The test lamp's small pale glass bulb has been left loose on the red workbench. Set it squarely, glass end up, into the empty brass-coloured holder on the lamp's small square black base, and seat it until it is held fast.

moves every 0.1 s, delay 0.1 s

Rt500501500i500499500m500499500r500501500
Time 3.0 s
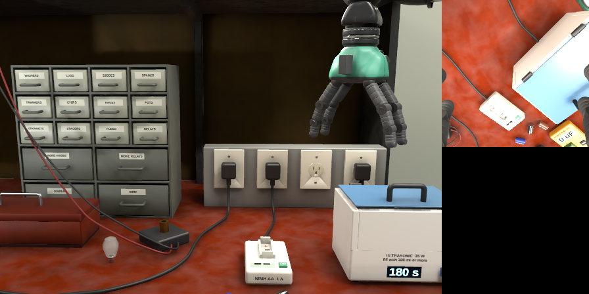C510 R560525429500600500568500427126t518426647i518574647m482574647r482426647e582463417

R494500499t500509500i500491500m500491500r500509500
R484500497500499500500t500512500i500488500m500488500r500512500
R471500494500498500500t500511500i500489500m500489500r500511500
R460500492500497500500t500508499i500490499m500490499r500510499
R452500491500497500500t500506500i500489500m500489500r500511500
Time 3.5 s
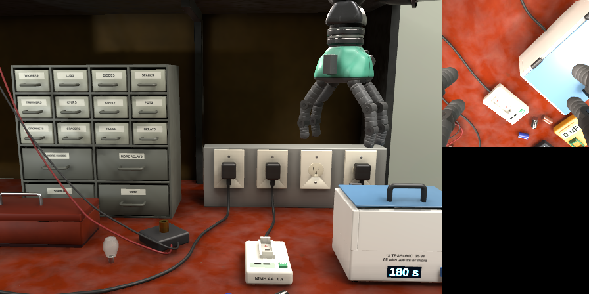C510 R551525428500600500569500428106t518439647i518561647m482561647r482439647e575463416

R449500490500497500500t500505500i500489500m500489500r500511500
R448500490500496500500t500506500i500488500m500488500r500512500
R449500490500496501500t500507500i500489500m500489500r500511500
R449500490500497501500t500508500i500489500m500489500r500511500
R449500489499497500500t500508500i500488500m500488500r500512500
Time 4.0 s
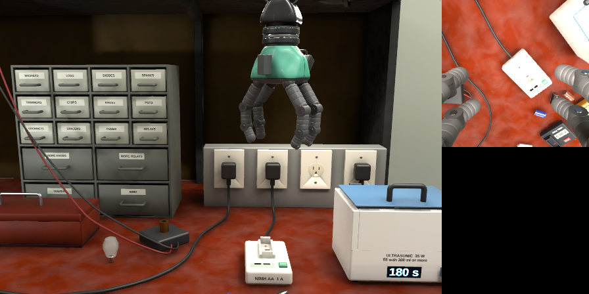C510 R523525422500600500574500433079t518449647i518544647m482544647r482456647e549463413

R448500490499497500500t500509500i500489500m500489500r500511500
R448500490500496501500t500509500i500495500m500495500r500505500
R449500490500496501500t500510500i500496500m500496500r500504500
R449500489500497500500t500501500
R448500490500497500500t500511498i500480495m500480495r500520495
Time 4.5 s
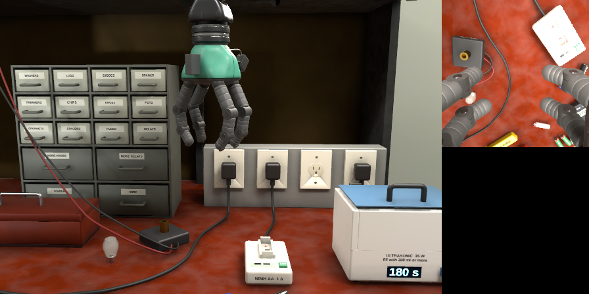C510 R494525417500600500578500438054t518463647i518533647m482533647r482467647e521463410

R448500490500496501500t500504500i500499500m500499500r500501500
R449500490500496501500t500505500
R449500490500497500500
R453500491500497500500t500501500
R460500493i500501500m500501500r500499500
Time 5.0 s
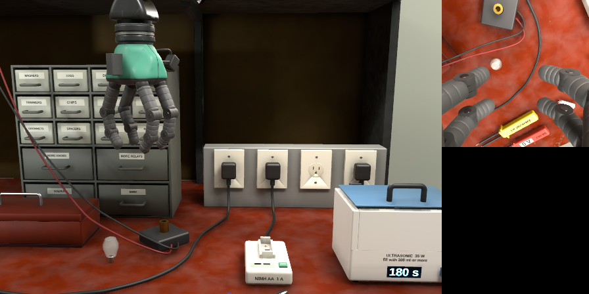C510 R466525411500600500582500443046t518468646i518531647m482531647r482469647e493463406

R470500494500498501500
R478500495
R487500497500499500500
R495500499
hold
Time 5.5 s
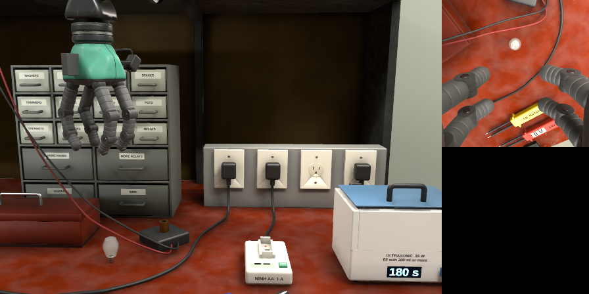C510 R453525409500600500584500445047t518469646i518531647m482531647r482469647e477463403

hold
hold
R500502500
R500507500e500507501
R500514500e500514501
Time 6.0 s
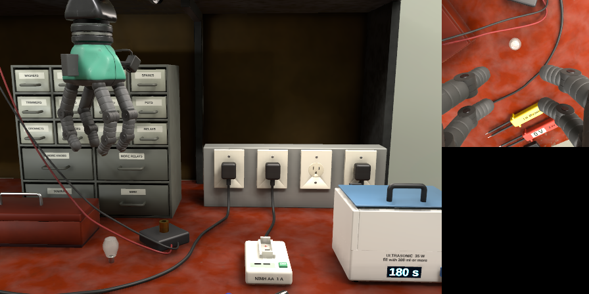C510 R453525409500600500584500445047t518469646i518531647m482531647r482469647e477464403

R500521500e500519501
R500526500e500522501
R500529500e500522501
R500529500e500522501
R500528500e500522501
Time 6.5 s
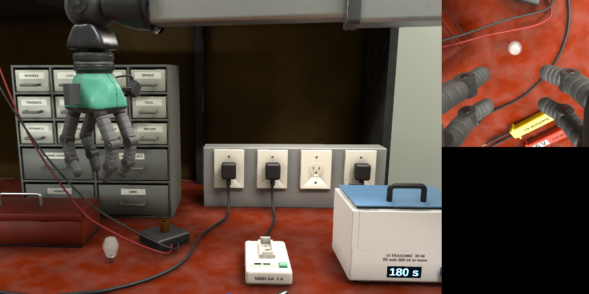C510 R453537409500600500584500445047t518469646i518531647m482531647r482469647e477474403

R500528500e500522501
R500528500e500522501
R500529500e500522501
R500528500e500522501
R500528500e500522501
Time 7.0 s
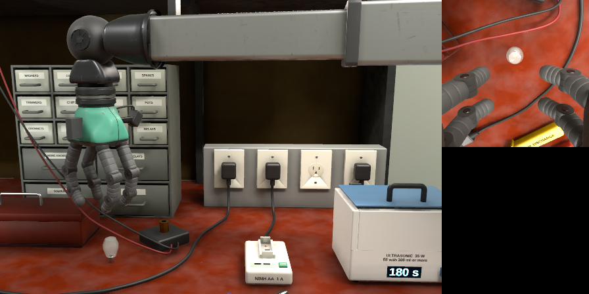C510 R453549409500600500584500445047t518469646i518531647m482531647r482469647e477486403

R500526500e500522501
R499520500e500520501
R499512500e500512501
R500503500
hold
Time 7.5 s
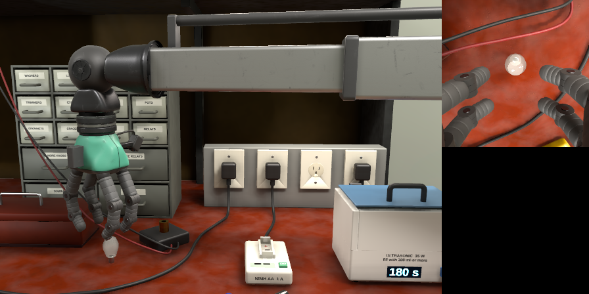C510 R453559409500600500584500445047t518469646i518531647m482531647r482469647e477497403

hold
hold
R499500498t500504500i500496500m500496500r500504500
R497500497t500509498i500486497m500486497r500514497
Rt500502500i500497500m500497500r500503500
Rt500511497i500484495m500484495r500516495
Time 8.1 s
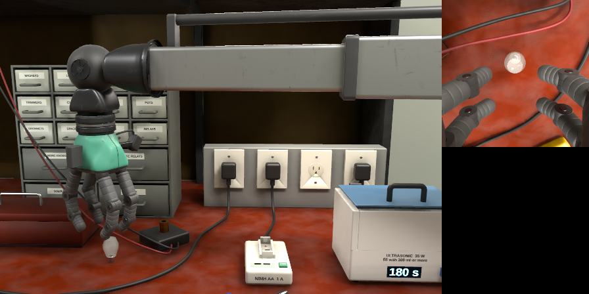C510 R452558408500600500584500445038t518473646i518527646m482527646r482473646e477497403

Rt500498501i500504501m500504501r500496501
Ri500505501m500505501r500495501
hold
R500505500e500505501
R500513500e500513500
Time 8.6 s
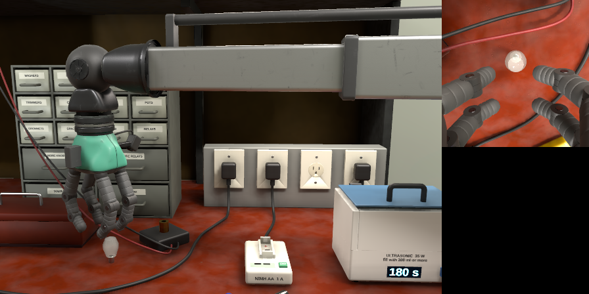C510 R452558408500600500584500445036t518473646i518526646m482526646r482474646e476497403

R500520500e500519500
R500522500e500522500
R500518500e500518500
R500510500e500510500
hold
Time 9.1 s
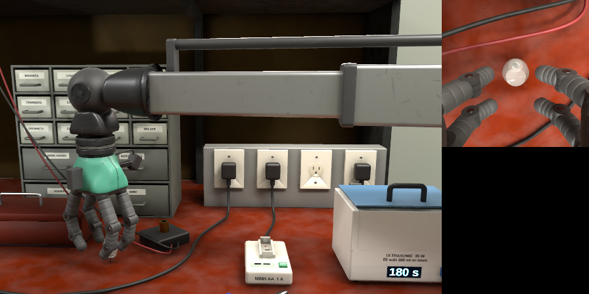C510 R452568408500600500584500445038t518473646i518527646m482527646r482473646e477506403

hold
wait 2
Rt500504500i500496500m500496500r500504500
hold
Rt500504500i500496500m500496500r500504500
Rt500504500i500496500m500496500r500504500
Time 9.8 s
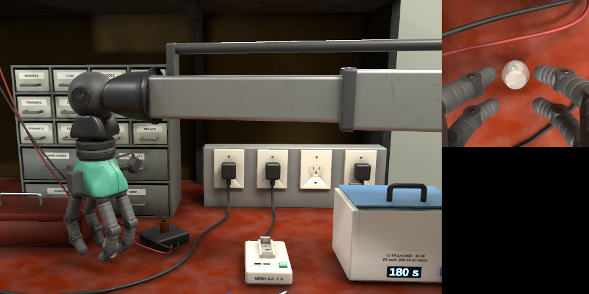C510 R452568408500600500584500445033t518476646i518524646m482524646r482476646e477507403

Rt500504500i500496500m500496500r500504500
Rt500504500i500496500m500496500r500504500
Rt500504500i500496500m500496500r500504500
Rt500499500i500501500m500496500r500504500
Rt500499500m500496500r500504500
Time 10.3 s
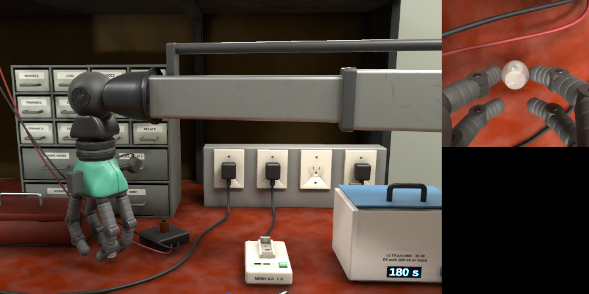C510 R452568408500600500584500445024t518481647i518520647m482519646r482481646e477507403

Rm500496500r500504500
Rm500496500r500504500
Rm500496500r500504500
Rm500496500r500504500
Rm500496500r500504500
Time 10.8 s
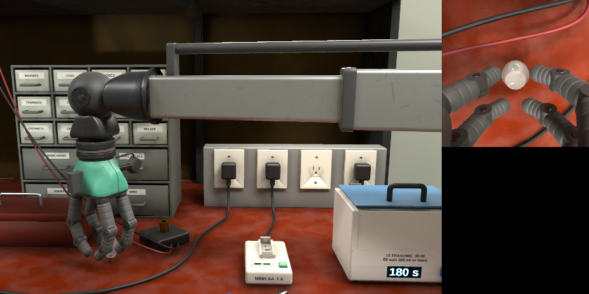C510 R452568408500600500584500445026t518480647i518521647m482513646r482487646e477507403

Rm500496500r500504500
Rm500496500r500505500
Rm500495500r500505500
Rm500495500r500505500
Rt500509497i500487496m500488494r500512494
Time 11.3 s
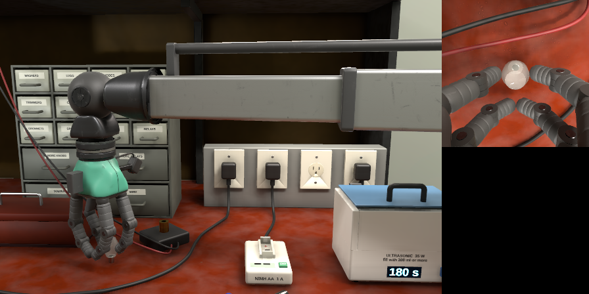C510 R452568408500600500584500445026t518480647i518521647m482508647r482493647e477507403

Rt500501500i500499500m500498500r500502500
Rt500503499i500496499m500494497r500506497
Rt500515494i500478491m500476487r500523487
Rt500527486i500462479m500462472r500538472
Rt500531483i500457473m500458466r500542466
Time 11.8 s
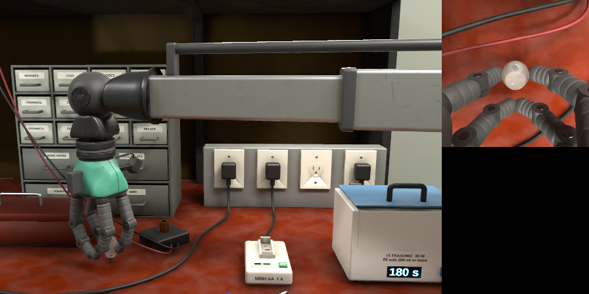C510 R452568408500600500584500445021t518482646i518519646m482506646r482495646e477507403

Rr500542466
Rt500527486i500463478m500462472r500538472
Rt500520491i500470485m500469480r500531480
Rt500514494i500479491m500477487r500523487
Rt500513495i500480492m500478488r500522488
R500499500
R500494500e500494500
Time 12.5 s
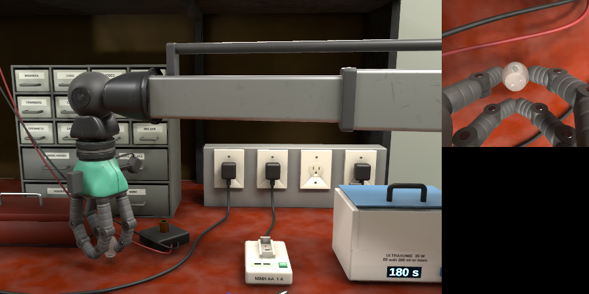C510 R452568408500600500584500445020t518483646i518518646m482505646r482495646e477507403

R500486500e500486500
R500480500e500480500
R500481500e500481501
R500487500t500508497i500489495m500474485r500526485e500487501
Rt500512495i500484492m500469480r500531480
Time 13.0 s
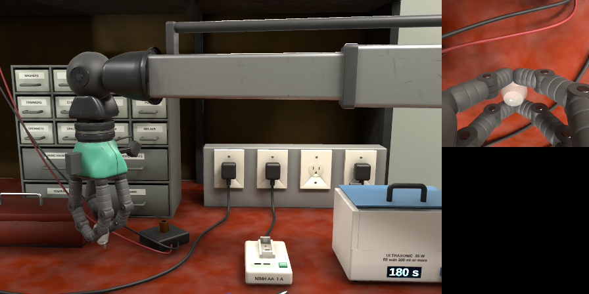C510 R452560408500600500584500445000t518492642i518505641m482505646r482495646e477500403

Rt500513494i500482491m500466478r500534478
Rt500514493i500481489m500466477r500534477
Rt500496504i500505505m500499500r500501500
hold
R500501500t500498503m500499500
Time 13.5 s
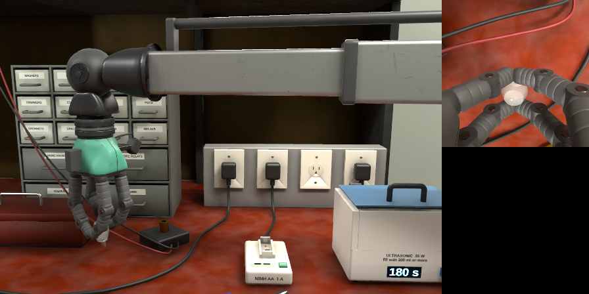C510 R452560408500600500584500445000t519492645i518506643m482506647r482494647e477498403

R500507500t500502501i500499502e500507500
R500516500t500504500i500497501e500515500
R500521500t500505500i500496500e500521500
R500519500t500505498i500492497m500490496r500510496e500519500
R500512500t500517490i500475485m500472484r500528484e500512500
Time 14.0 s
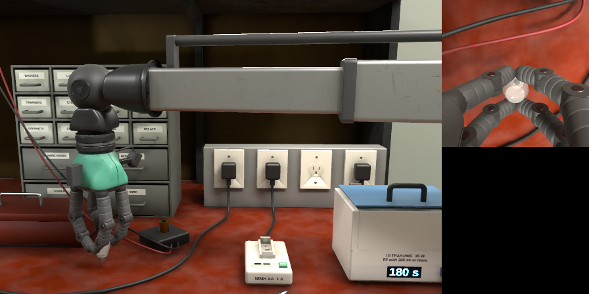C510 R452567408500600500584500445000t519493647i518508647m482506647r482493647e477504403

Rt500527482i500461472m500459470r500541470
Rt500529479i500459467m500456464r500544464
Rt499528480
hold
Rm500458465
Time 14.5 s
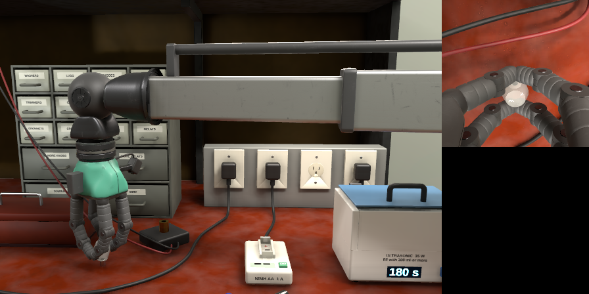C510 R452569408500600500584500445000t519496645i518505645m482504646r482495647e477507403

Rt500525484i500463472m500461469r500540469
Rt500509494i500481488m500480486r500520486
Rt500487501i500509499m500509498r500491498
Rt500477502i500522501m500522500r500478500
hold
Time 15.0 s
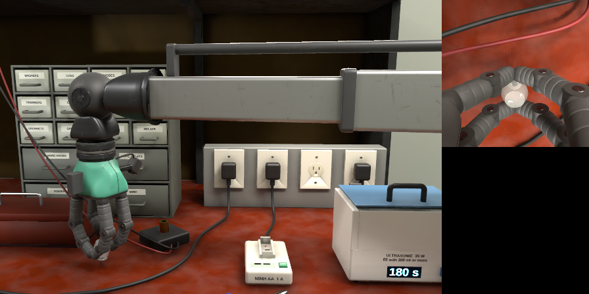C510 R452569408500600500584500445001t519490645i518507644m482507644r482492645e477507403

Ri500520502m500519502
Ri500512501m500512501
Ri500508500m500508500
Ri500505500
Ri500502500m500502500
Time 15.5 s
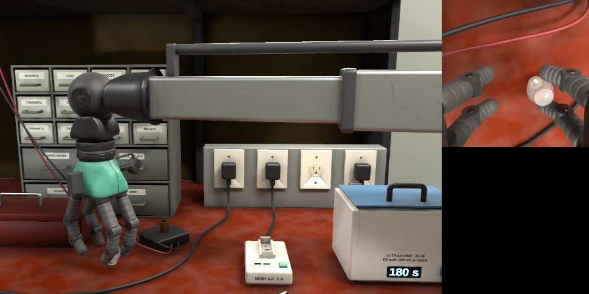C510 R452569408500600500584500445043t519473647i518532647m482531647r482473646e477507403

Ri500499500m500500501
Ri500498500m500498500
Ri500497501m500497500
Ri500497501m500497500
Ri500496500m500497500
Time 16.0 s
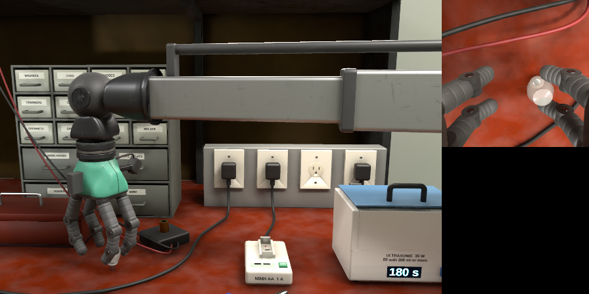C510 R452569408500600500584500445042t519473647i518531647m482530647r482473646e477507403

hold
Ri500497500m500498500
Rm500498500
Ri500498500
hold
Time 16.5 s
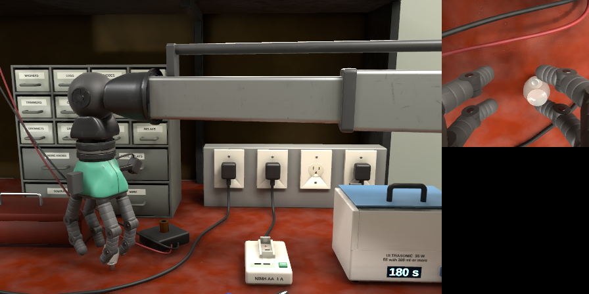C510 R452569408500600500584500445039t519473647i518527647m482527647r482473646e477507403

hold
hold
Ri500505500
Ri500516501
Ri500518501
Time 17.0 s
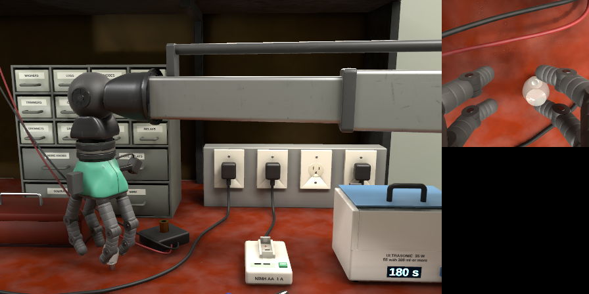C510 R452569408500600500584500445040t519473647i518529647m482527647r482473646e477507403

Ri500519500
Ri500513499
Ri500503499
Ri500497499
hold
Ri500497500
